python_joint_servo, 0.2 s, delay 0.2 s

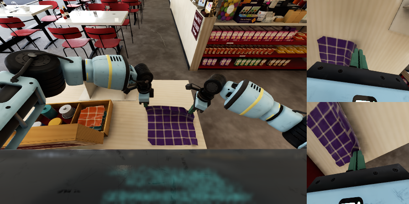R joints 64 45 -64 100 74 -83 -23, 452 -211 104, 0 22 -97, 94 -33 -7, 2. L joints 101 13 -111 81 -87 69 -23, 486 42 123, 1 0 -100, 100 -1 1, 2. Torso joints 506. Base. Head 0 52. Camera 105 0 624, 62 0 -78, 0 -100 0
right.servo_j([1.119, 0.786, -1.124, 1.738, 1.287, -1.442, -0.393])
right.gripper.move(0.002)
left.servo_j([1.758, 0.218, -1.940, 1.411, -1.517, 1.204, -0.398])
left.gripper.move(0.002)
torso.move(0.506)
base.move(0.000, 0.000, 0.000)
head.move(-0.002, 0.899)

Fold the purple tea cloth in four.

right.servo_j([1.123, 0.702, -1.130, 1.557, 1.264, -1.416, -0.402])
right.gripper.move(0.000)
left.servo_j([1.689, 0.157, -1.942, 1.215, -1.527, 1.175, -0.514])
head.move(-0.004, 0.899)
